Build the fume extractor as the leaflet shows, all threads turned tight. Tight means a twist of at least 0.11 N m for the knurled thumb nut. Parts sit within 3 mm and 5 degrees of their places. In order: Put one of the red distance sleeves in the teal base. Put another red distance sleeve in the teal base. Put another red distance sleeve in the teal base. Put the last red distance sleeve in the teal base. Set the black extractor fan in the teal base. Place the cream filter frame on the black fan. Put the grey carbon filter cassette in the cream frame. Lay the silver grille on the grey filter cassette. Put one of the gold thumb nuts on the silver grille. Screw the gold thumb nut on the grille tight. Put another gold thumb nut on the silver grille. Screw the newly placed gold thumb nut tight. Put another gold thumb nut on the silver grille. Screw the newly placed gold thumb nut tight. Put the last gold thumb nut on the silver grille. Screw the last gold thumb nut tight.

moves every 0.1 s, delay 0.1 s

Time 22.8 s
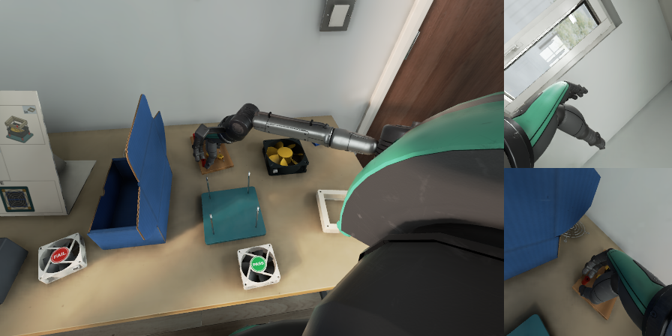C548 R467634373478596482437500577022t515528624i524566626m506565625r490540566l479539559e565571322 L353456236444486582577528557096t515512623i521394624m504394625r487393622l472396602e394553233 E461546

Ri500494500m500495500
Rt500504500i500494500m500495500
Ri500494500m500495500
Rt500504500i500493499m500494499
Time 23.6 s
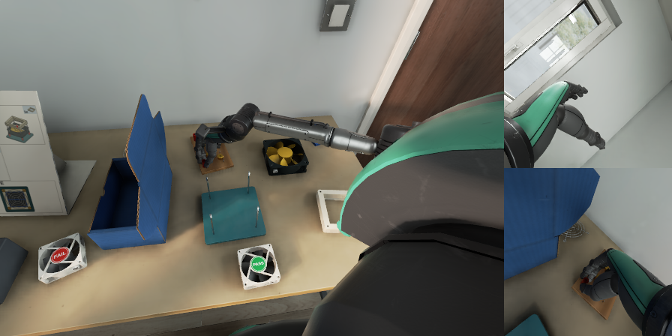C548 R467634373478596482437500577007t515533625i524554626m506556625r490540566l479539559e565571322 L353457236444486582577528557096t515512623i521394624m504394625r487393622l472396602e394553233 E461546

Rt501510497i499495498m500496498r500500497
Rr500500497l501501498
Rr500500497l500500498
Rr500500497l500500498
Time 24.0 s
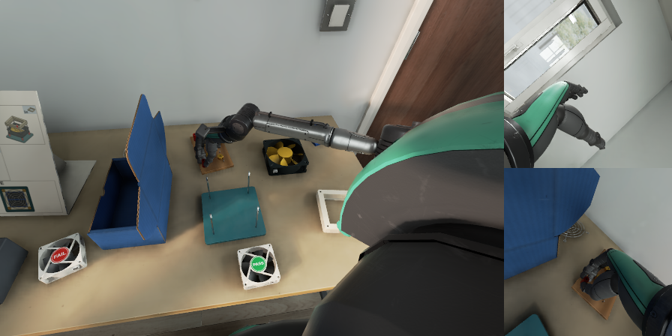C548 R467634373478596482437500577005t515535624i524555626m507556625r490540562l479540556e565571322 L353457236444486582577528557096t515512623i521394624m504394625r487393622l472396602e394553233 E461546

R500498500r500500497l500500498
R501489500
R502480499r500501498l500501498
R507474494501497500500
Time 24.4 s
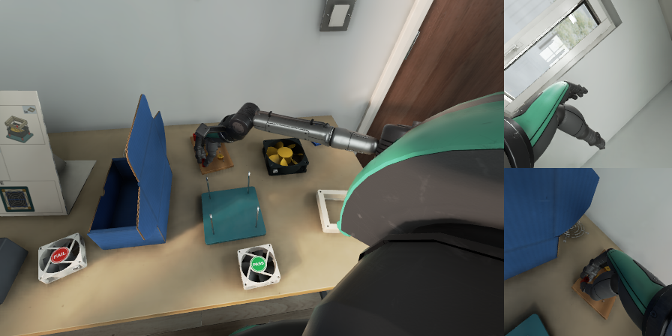C548 R467632373478596482437501577005t515535624i524555626m507556625r491540559l479540553e566571322 L353457236444486582577528557096t515512623i521394624m504394625r487393622l472396602e394553233 E461546

R515474488502493499500
R525475481502488498500r499501499l500501499
R533477476503485498500
R537478473503483498500
